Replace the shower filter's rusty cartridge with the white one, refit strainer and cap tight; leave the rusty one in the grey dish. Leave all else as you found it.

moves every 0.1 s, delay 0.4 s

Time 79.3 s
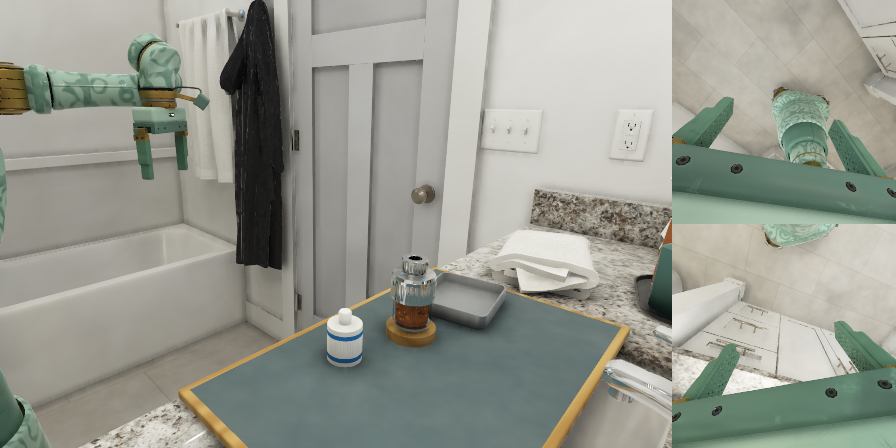C516 R377524371500600500522500598110e337469310 L414535467500600500478500402110e386493533

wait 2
B502501499
B504503497
R500500500 L500500500 B505505496
B507507495
B509508494
B510509492
B512511491
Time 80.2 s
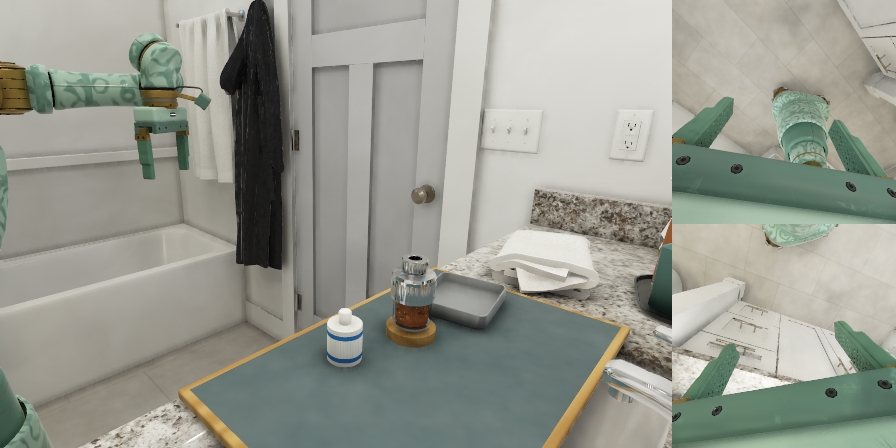C516 R378524371500600500522500598110e338469310 L415535467500600500478500403110e388493533

B514512490
B515514489
B516515488
B518516487
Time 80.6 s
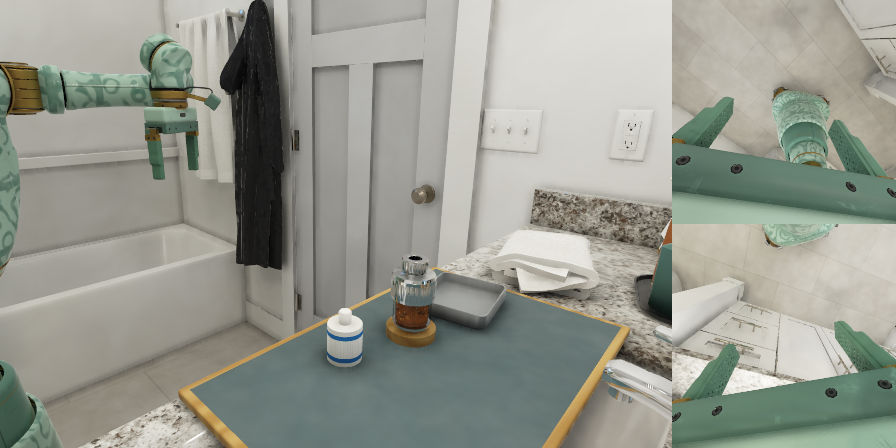C516 R382524372500600500524500597110e340469312 L421535467500600500475500403110e396493534

B520517486
B521519485
B522520484
B524521483
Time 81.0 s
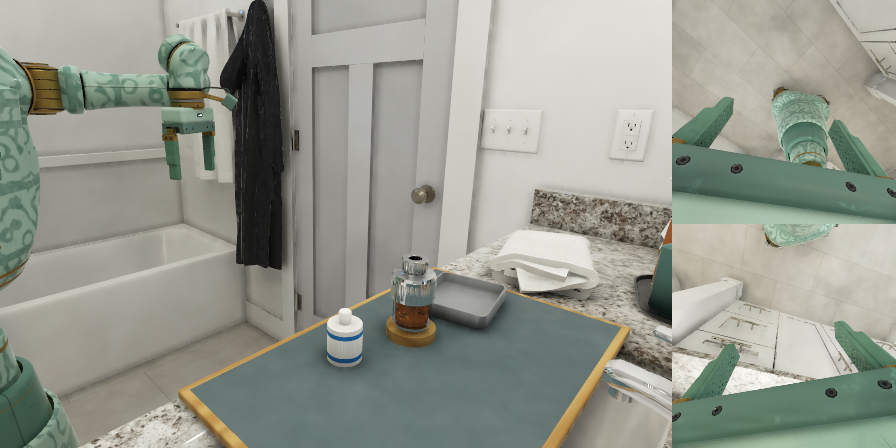C516 R387524374500600500528500596110e344469316 L430535467500600500472500404110e407493535

B525522482
B526523482
B526523481
B527524480
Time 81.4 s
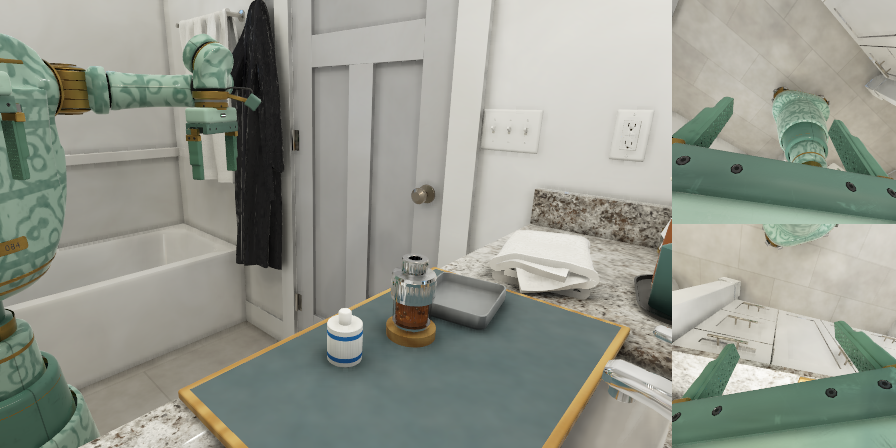C516 R395524375500600500532500595110e350469319 L442535467500600500468500405110e423493535

B528525480
B529526480
B530526479
B530526478
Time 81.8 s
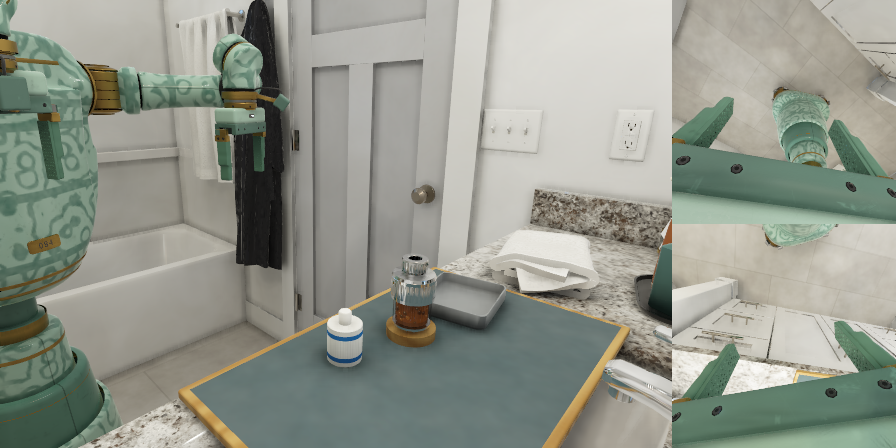C516 R405524377500600500537500593110e356469324 L457535466500600500462500407110e441493535

B531527478
B531527478
B531527478
B531527478
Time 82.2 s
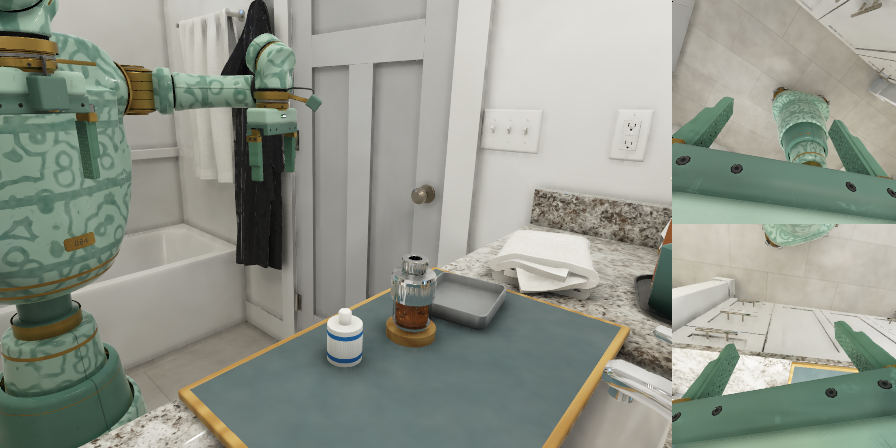C516 R416524378500600500543500590110e364469328 L473535464500600500457500410110e462493534

B531527478
B531527477
B530527478
B530527478
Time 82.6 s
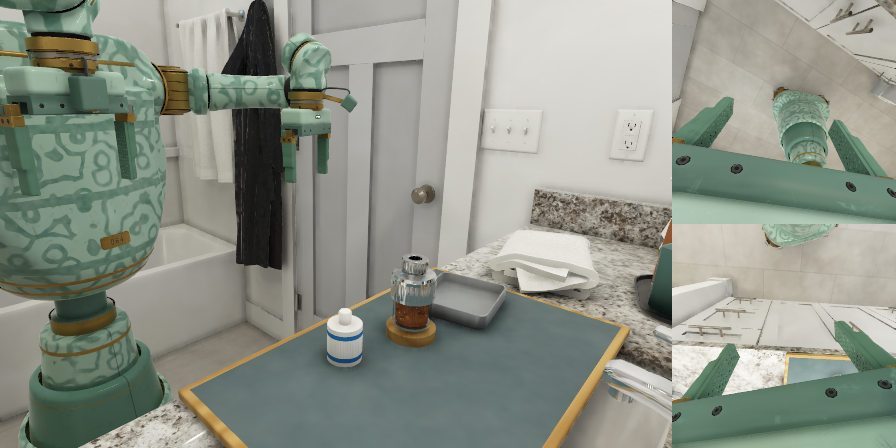C516 R428524378500600500549500587110e372469332 L490535460500600500451500413110e483493531

B530526479
B529526479
B529525480
B528524480
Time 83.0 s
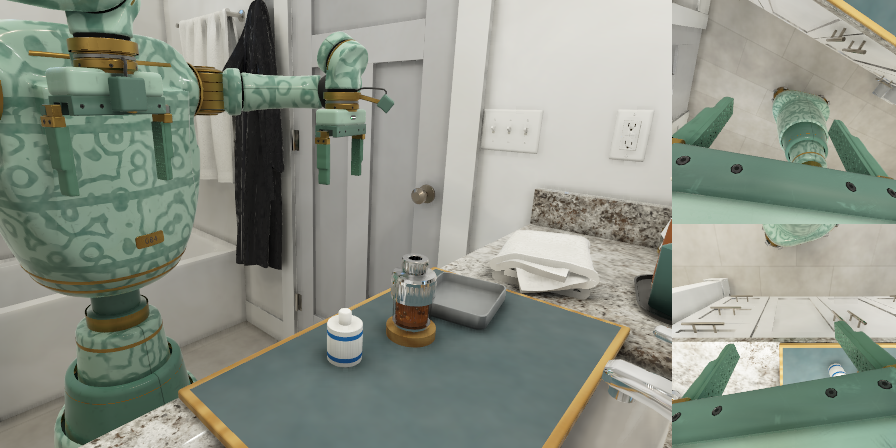C516 R439524378500600500554500584110e380469335 L507535456500600500445500416110e504493527

B527524480
B526524481
B525522482
B524521483
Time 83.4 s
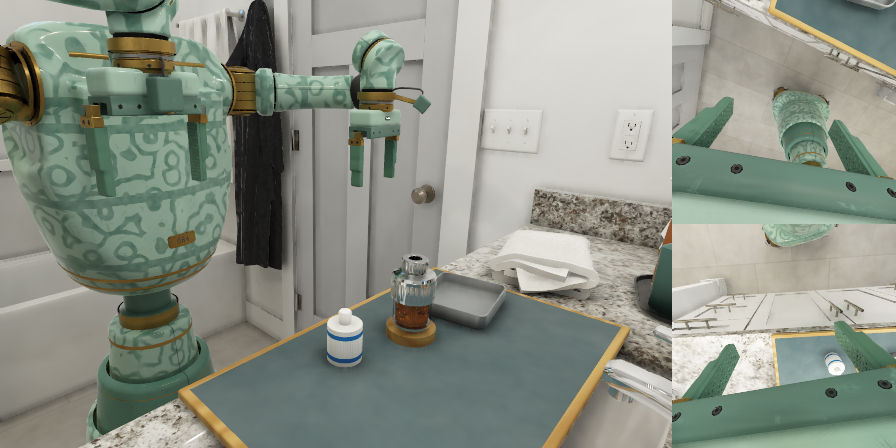C516 R450524377500600500559500580110e389469338 L522535451500600500440500420110e524493522

B523520484
B522519485
B520518485
B518517486
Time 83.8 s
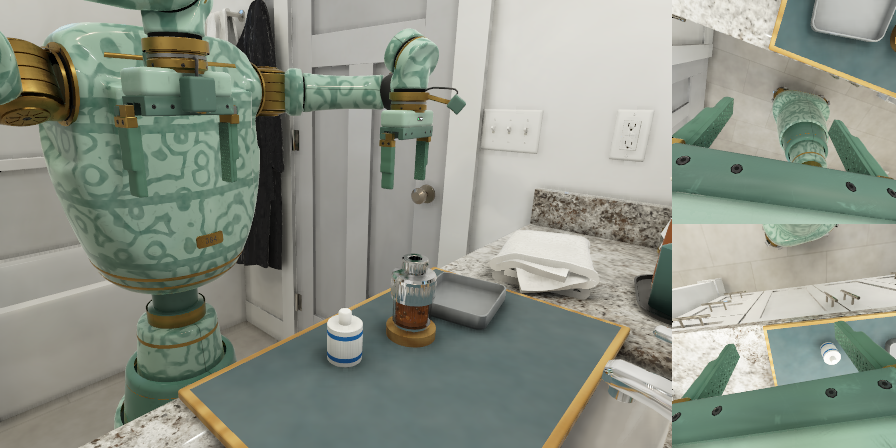C516 R459524376500600500564500577110e396469340 L535535445500600500436500423110e541493516

B517516487
B516514489
B515513490
B513511491
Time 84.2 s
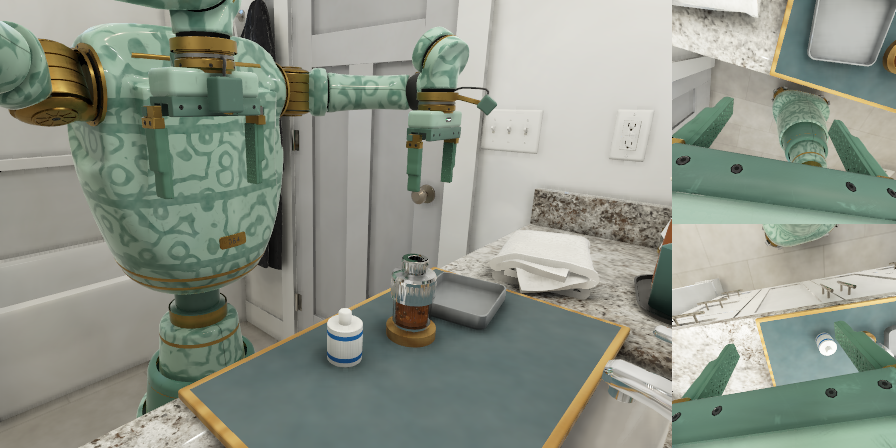C516 R466524374500600500567500574110e402469341 L546535440500600500433500426110e554493511

B511510492
B509509493
B508507494
B506505495
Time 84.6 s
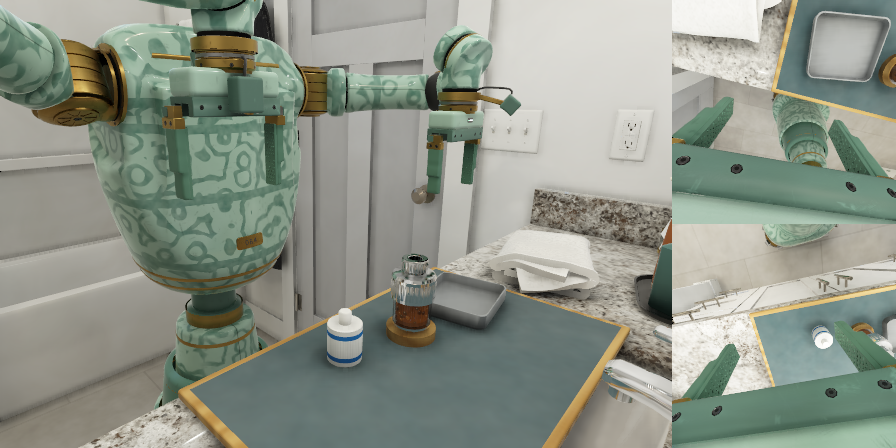C516 R472525373500600500569500572110e406469342 L553535436500600500431500428110e564493507

B504504497
B503503498
hold
hold
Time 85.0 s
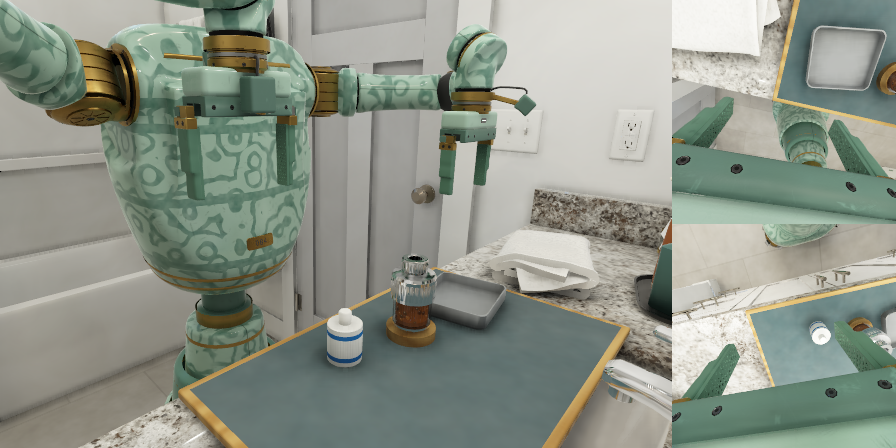C516 R475524372500600500571500571110e408469342 L557535434500600500429500429110e569493504

hold
hold
hold
hold
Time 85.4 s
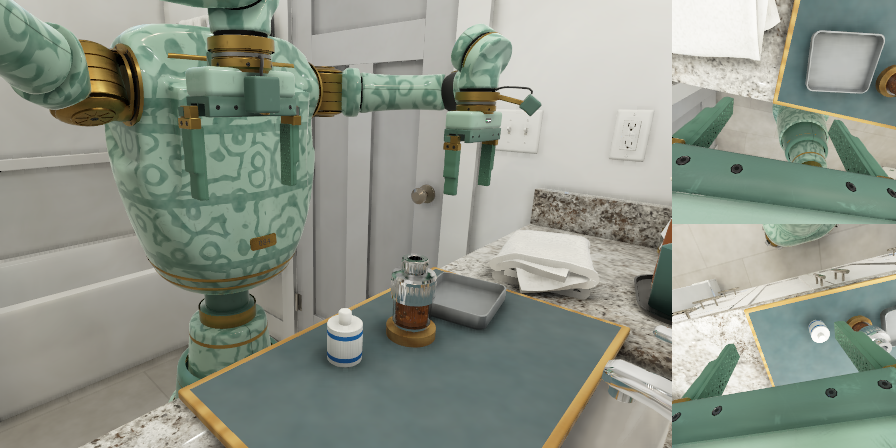C516 R475524372500600500571500571110e409469343 L558535434500600500429500430110e570493504

R505502501500513500470 L498500501500496500460
R511504503500527500500 L496500501500491500500
R517506504500540500500 L495501502500487500500
R520507505500548500500 L494502502500484500500
R522508506500553500500 L493501502500482500500
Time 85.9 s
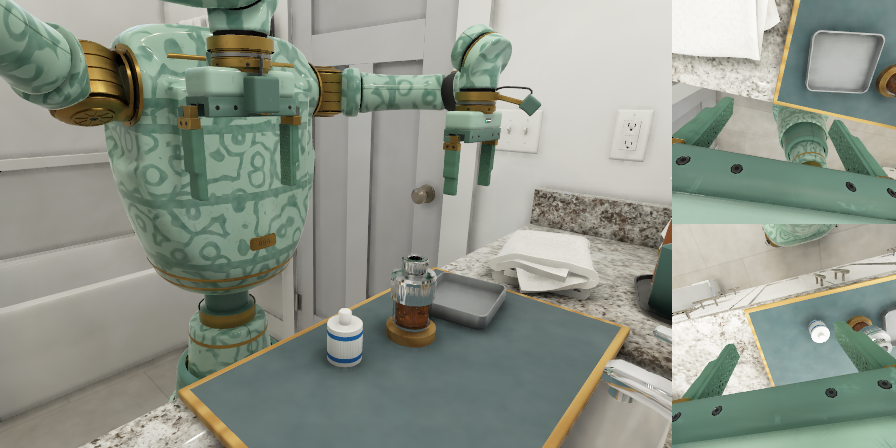C516 R475525372500600500572500569110e410470342 L558535434500600500429500429110e570493504

R522508506500555500500 L493501503500482500500
R522508505499555499500 L492501503500482500500
R522508505499555499500 L492502503500482500500
R522508505500555500500 L492501502500482500500
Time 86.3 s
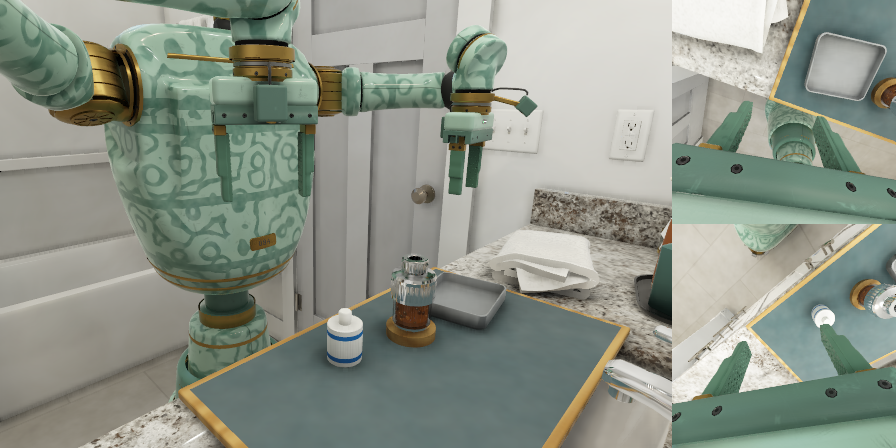C516 R483527374500600500599500516080e419473343 L555536434500600500445500416070e570491504

R522508505500554500500 L493501502500482500500
R523508505500554499500 L493501502500483500500
R523508506499555499500 L493501503500484500500
R522508506500555500500 L494501502500487500500
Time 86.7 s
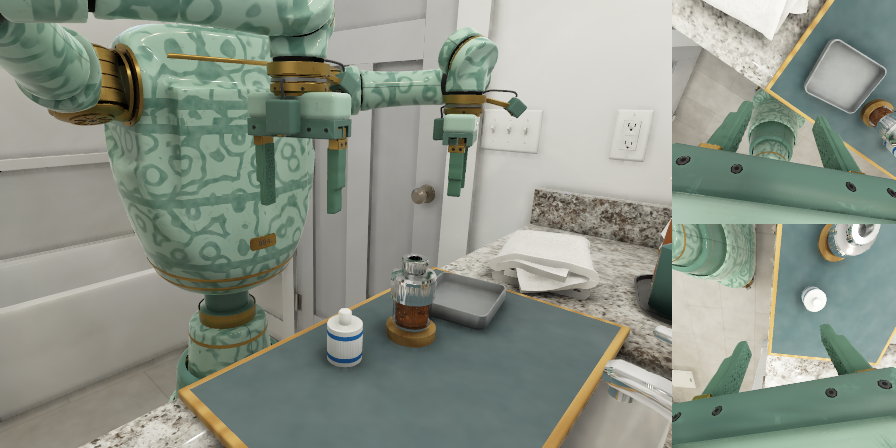C516 R492531376500600500580500440080e429477344 L552537435500600500469500405070e570489505

R522508506500554500500 L497500501500491500500
R522508505500554499500 L498500501500495500500
R522508505499554499500e521519509
R522508505499555500500e520519510
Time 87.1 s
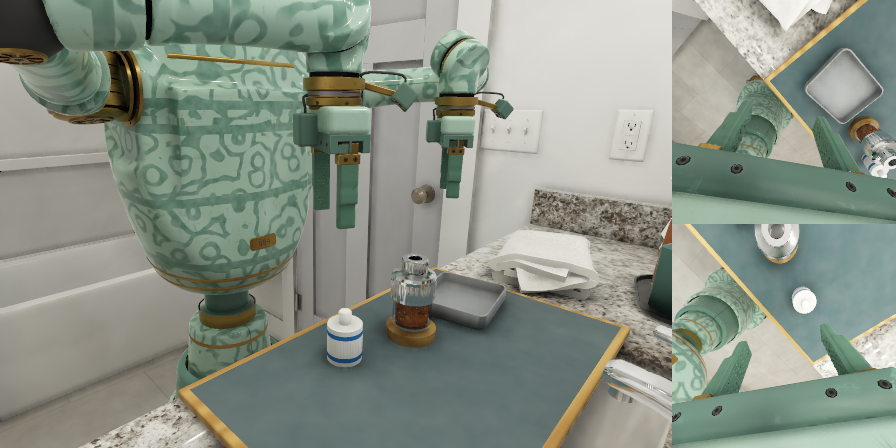C516 R502535378500600500513500401080e439482346 L549537436500600500494500400070e570487505

R522508505500555500500
R523508505500555499500
R522508506500554499500
R522508506500553500500
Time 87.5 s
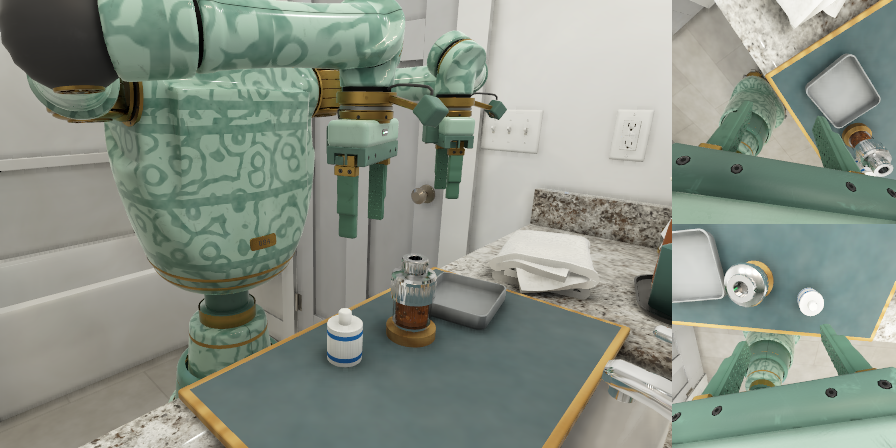C516 R511538380500600500438500421080e448490350 L549537437500600500500500400070e570487505

R521507505500550500500
R517506504499540500500
R511504503499529500500
R505502502500516499500
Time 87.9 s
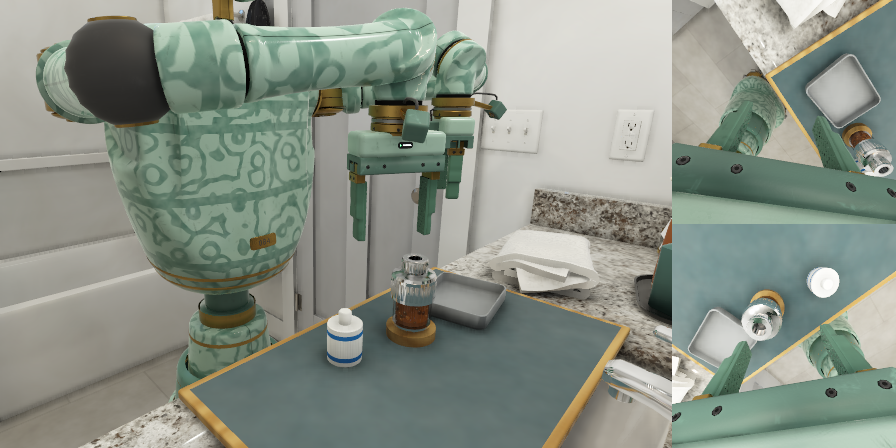C516 R521542382500600501401500489080e456496356 L549537437500600500500500400070e570487505

hold
hold
hold
hold
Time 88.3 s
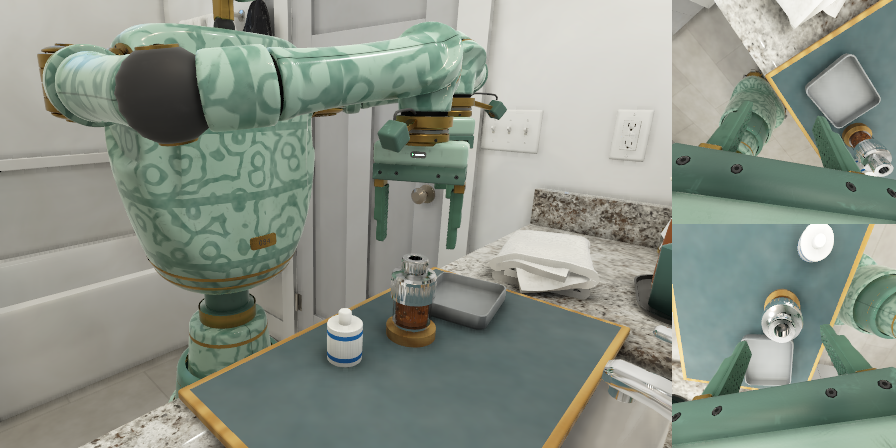C516 R527544384500600500409500541080e460499360 L549537437500600500500500400070e570487505

R500511500
R499522499
R499529498
R499530498
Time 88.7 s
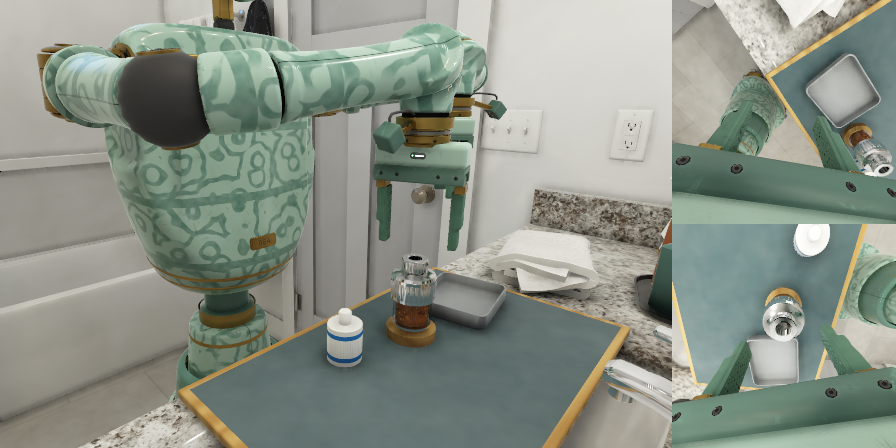C516 R528544384500600500410500543080e460499359 L549537437500600500500500400070e570487505

R499528498
R499523499
R499513500
hold
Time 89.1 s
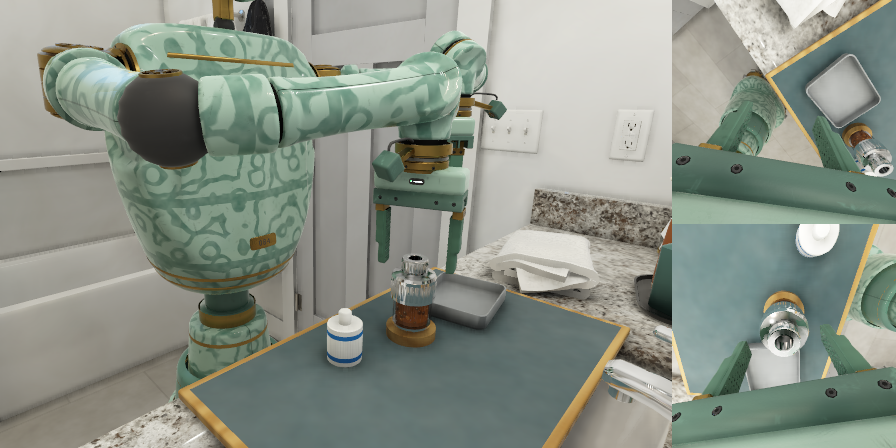C516 R527555383500600500409500542080e459506360 L549537437500600500500500400070e570487505

R499500500
hold
R500500500500500500460
R500499500500500500460
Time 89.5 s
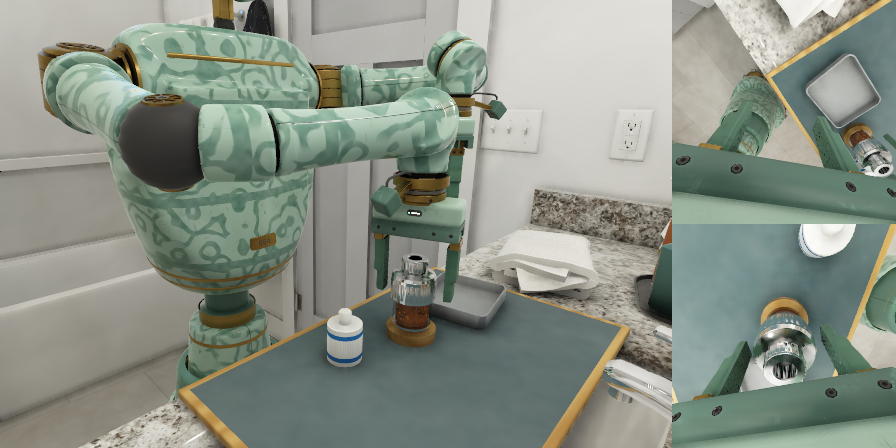C516 R527562383500600500409500542080e458510360 L549537437500600500500500400070e570487505

R500499501500500500460
R500499500500500500490
R500499500500496500490
R499499500500479500490e502499500 L498500498498498503500
R499499501500460500500 L497502495496495506500
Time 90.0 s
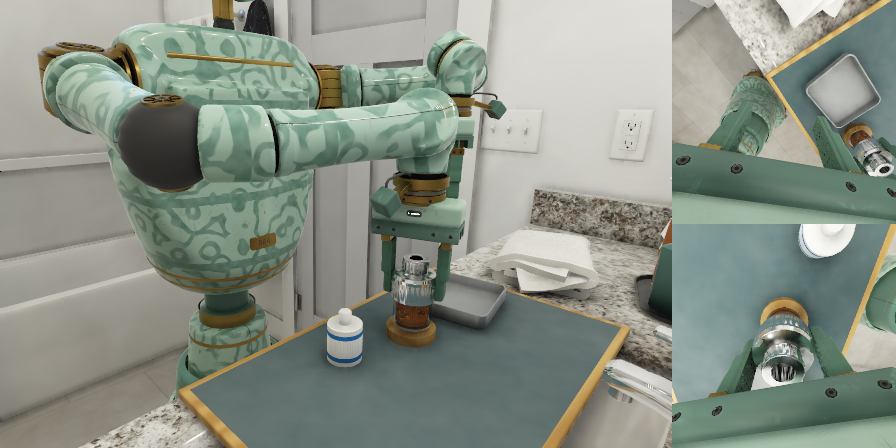C516 R527562382500600500409500542059e458510360 L549537437500600500500500400070e570487505

R500499501500449500500 L496503493494492509500
R500499500499446500500 L495503491493490510500
R500499500499447500500 L495504491493489512500
R500499500500448500500 L495504490492488512500
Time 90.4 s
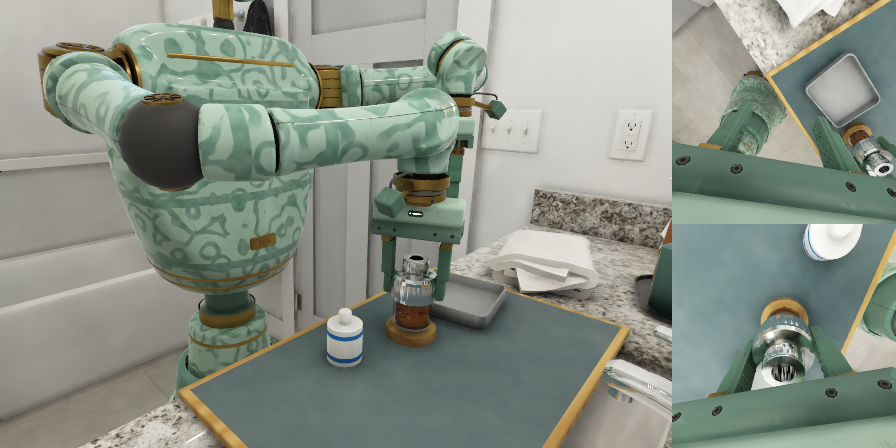C516 R527562382500600500403500524059e458509360 L548538436497600498502499400070e570488506

R500499500500447500500 L495503490492488512500
R500499500500447499500 L496503490492489512500
R500500500499448499500 L495503490492489512500
R500500500499448499500 L495503490492488512500
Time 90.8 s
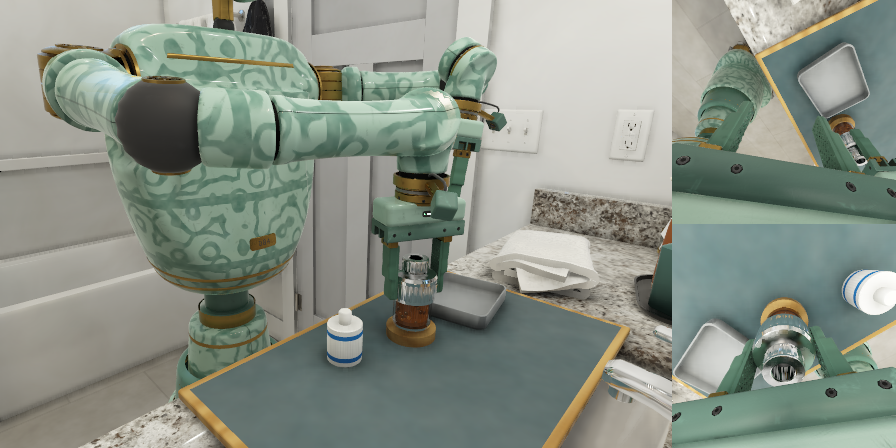C516 R527562383500600500414500450059e459503359 L547539432483598488518491402070e570493510

R500500500500447499500e501494500 L495503490492488512500
R500500500500447500500 L496502489492489512500e497515511
R500500500500447499500 L496502489492489512500e497514511
R500500501500448499500 L497503490492489512500
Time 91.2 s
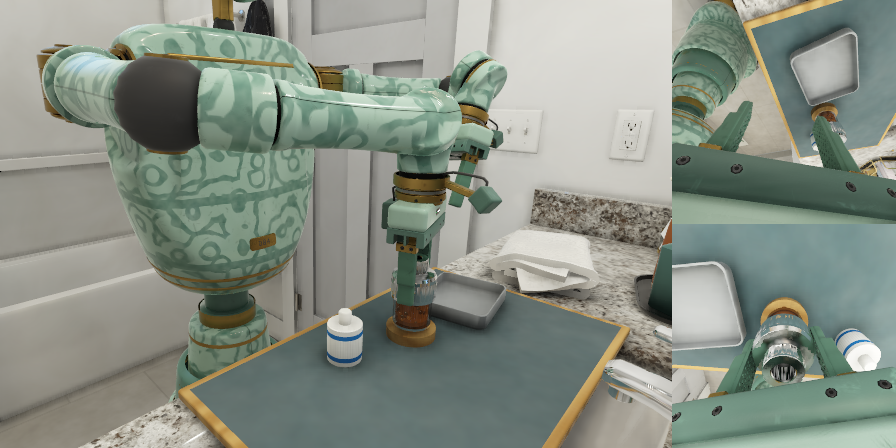C516 R527562383500600500473500404059e459499359 L545541428470591473536484408070e569497515

R500500501500447499500 L496502490492489512500
R500500501500447500500 L496502490492489512500
R500500501500447500500 L497502490492488512500
R500500501501448500500 L497502490492488512500
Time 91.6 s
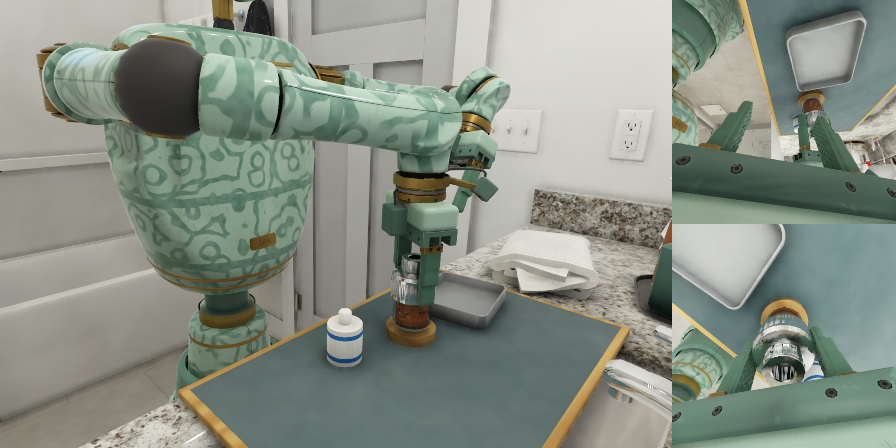C516 R527562382500600500547500412059e460495359 L543542423460581457554483417070e568502519

R500500501501448499500 L497501490492489512500
R500500501501448499500 L497501490492489512500
R500500501501447500500 L497501491492488512500
R500500501500447500500 L498502491492488512500
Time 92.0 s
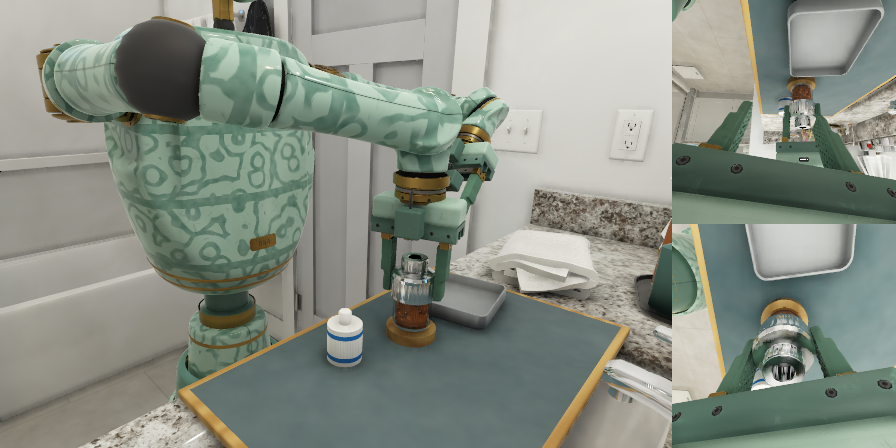C516 R527561382499600499595500469059e460492360 L542543418455568441570485430070e567507523

R500500501501447500500 L498501491493489511500
R500500501501451500500 L498501491493490510500
R499500501501469500500 L498501493494492509500
R499500501501488500500 L499500496496494506500
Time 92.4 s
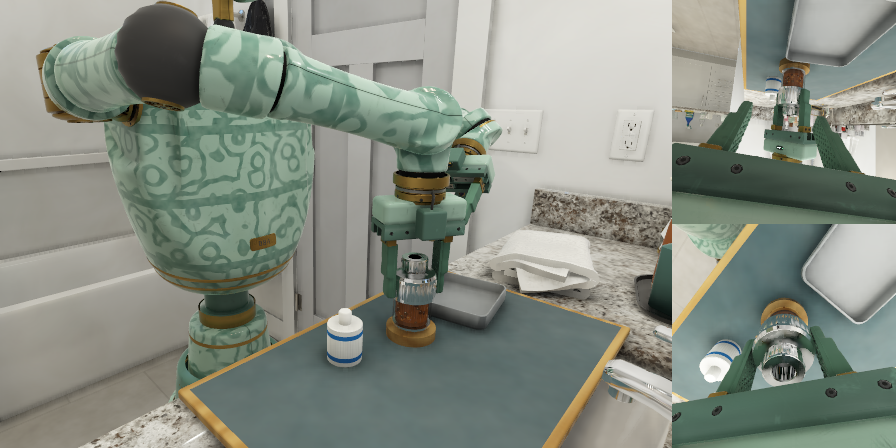C516 R527561382500600500590501544059e461489360 L541543414456552427582491444070e565511527

L500500498498497503500
hold
hold
hold
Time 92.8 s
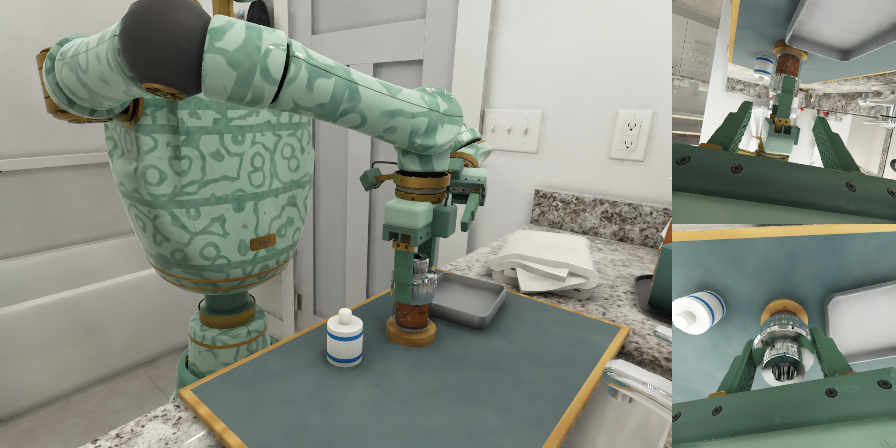C516 R527561382500600499553501585059e461487361 L540544411460539417590499456070e563514528

hold
L499499500
L498499500
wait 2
L499499501
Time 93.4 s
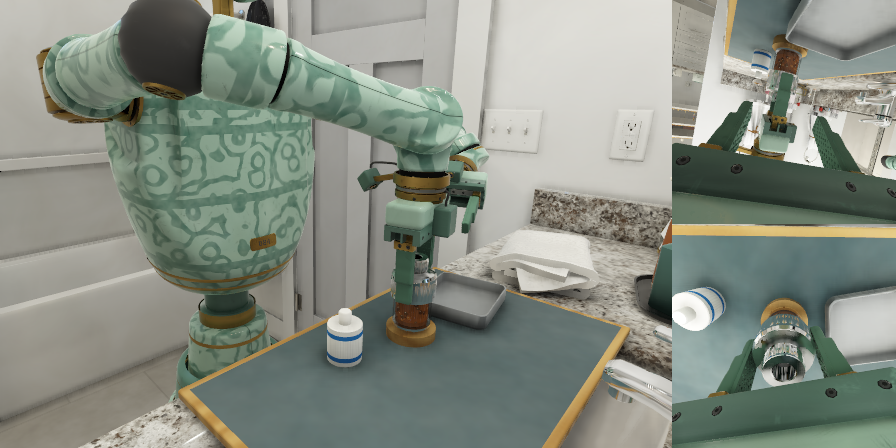C516 R527561382500600499552501585059e461487361 L540544410460538416590500457070e563514528

hold
R499500501501500500514
hold
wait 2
R500499500500504500500
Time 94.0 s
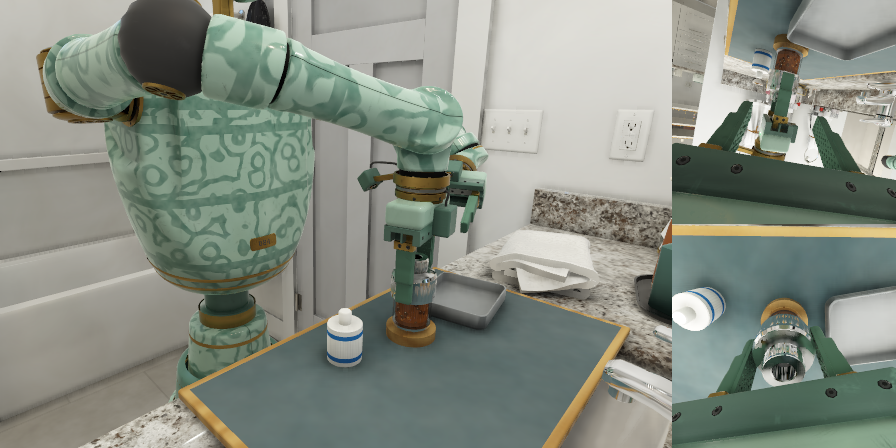C516 R527561382500600499552501585059e461487361 L540544410460538416590500457070e563514528

R500500500500522500500e500506499
R500500500500542500500
R500500500499552500500
R500499500499554500500
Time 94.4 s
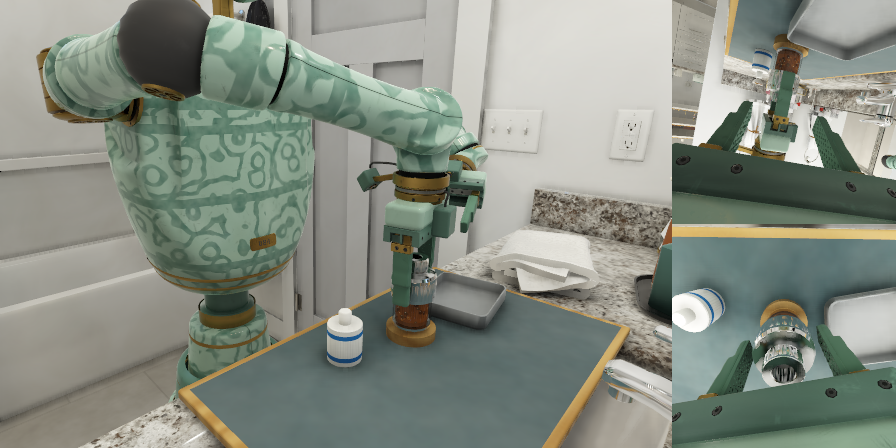C516 R527561383500600500552500585073e461487361 L540544410460538416590500457070e563514528

R500499501500554500500
R499499500500554500500
R499500500500554500500
R500500500499554500500e497509498
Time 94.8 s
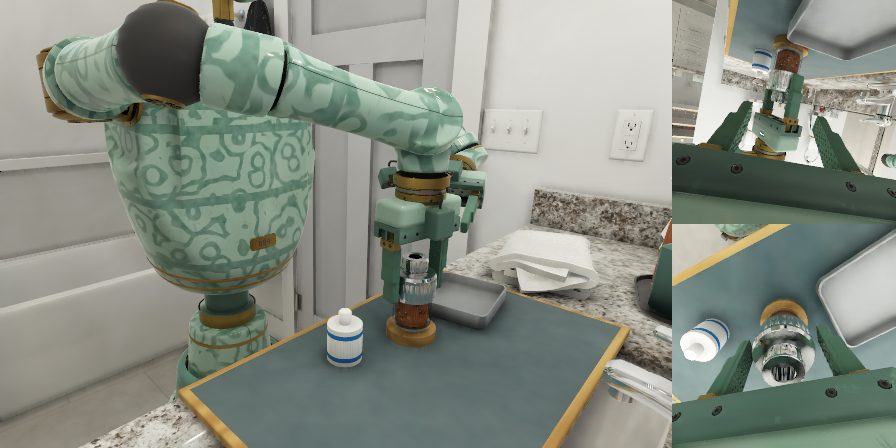C516 R527561382500600500591501541073e461490360 L540544410460538416590500457070e563514528

R500499501500554500500
R500499501500554500500
R499500500500554500500
R500500500499554500500
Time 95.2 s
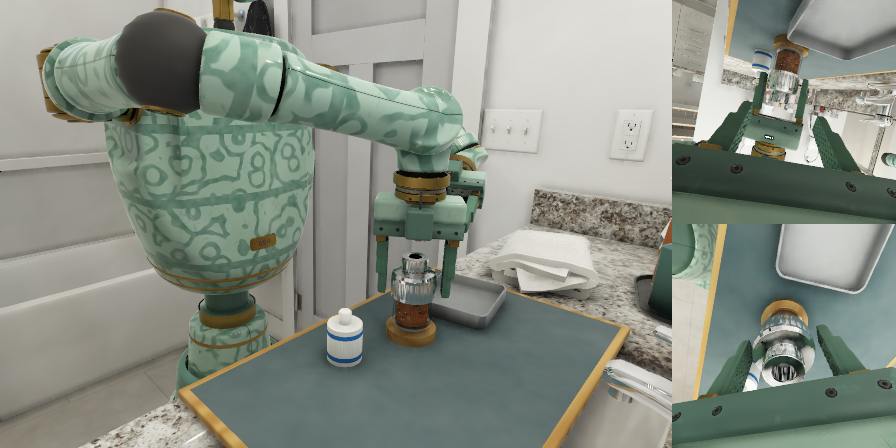C516 R527561382500600500593500464073e460493359 L540544410460538416590500457070e563514528

R500500500499554500500
R500499500500554500500e498511499
R499499500500554500500
R499500500500554500500
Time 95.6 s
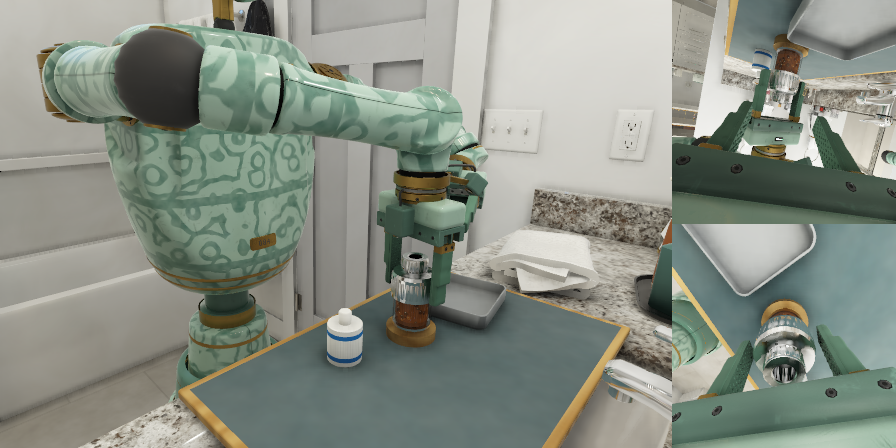C516 R527561382500600500540500408073e460496359 L540544410460538416590500457070e563514528

R500500501500554500500
R500499501500554500500
R500499500500554500500
R500500500500554500500e500513502
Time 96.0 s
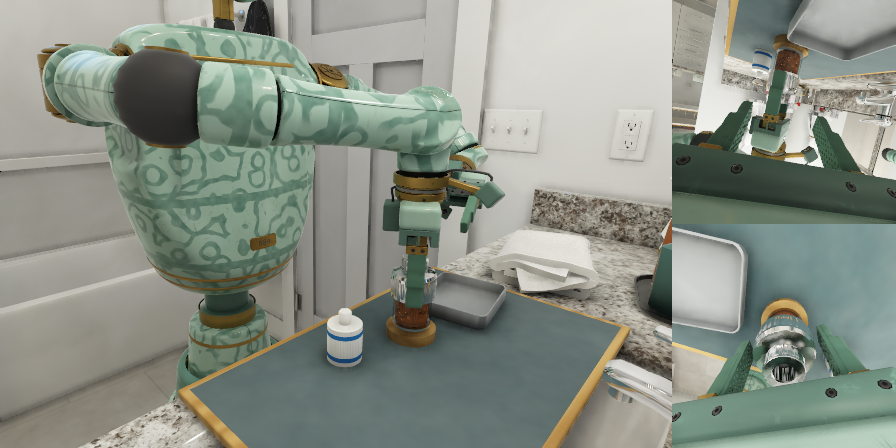C516 R527561382500600500463500407073e459500359 L540544410460538416590500457070e563514528

R500500500500554501500
R499500501500554501500
R499499501500554500500
R500499500499554500500
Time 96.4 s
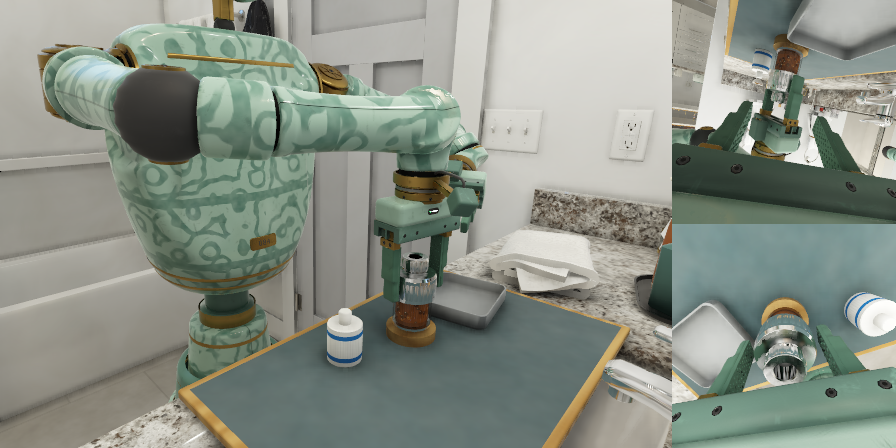C516 R527561382501600500408501460073e459505359 L540544410460538416590500457070e563514528

R500500500500554500500
R500500500500554500500e500503501
R499500500500554500500
R499499500500550500500
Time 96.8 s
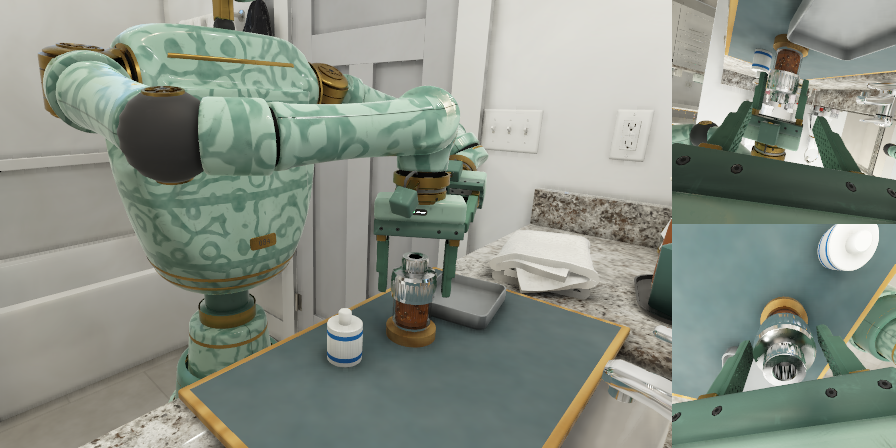C516 R527561383500600500407500537073e458509360 L540544410460538416590500457070e563514528

R499500501500532500500
R500499500500512500500
R500499500
hold
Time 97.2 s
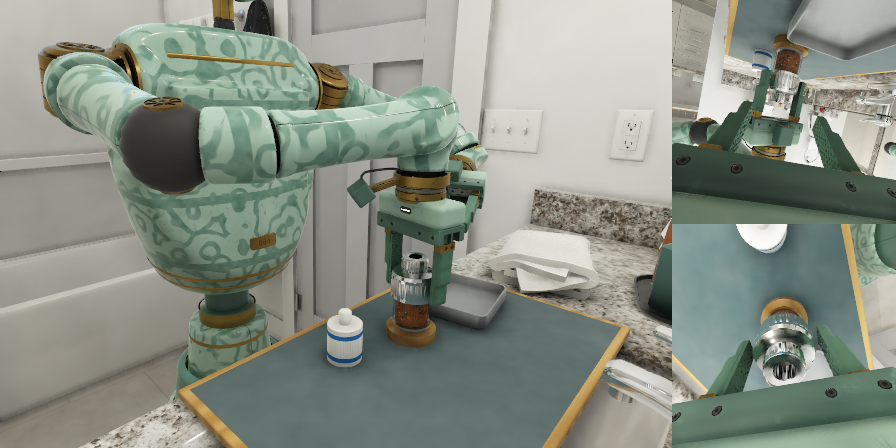C516 R527561382500600500461500592073e458512361 L540544410460538416590500457070e563514528

R499500501500499500460
R499500500500499500460
R500500500500500500460
R500500500500500500490
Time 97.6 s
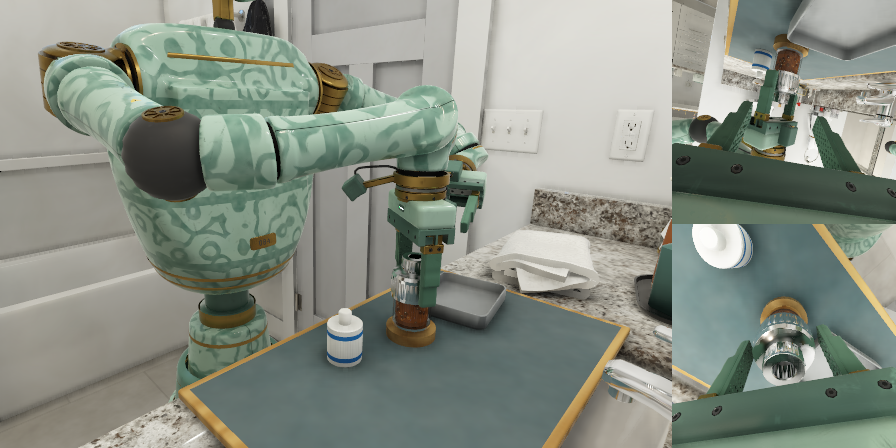C516 R527561382500600500479500598073e458513361 L540544410460538416590500457070e563514528

R500500500500496500490
R499500500500478500490
R499500500500457500500
R499500500500447500500
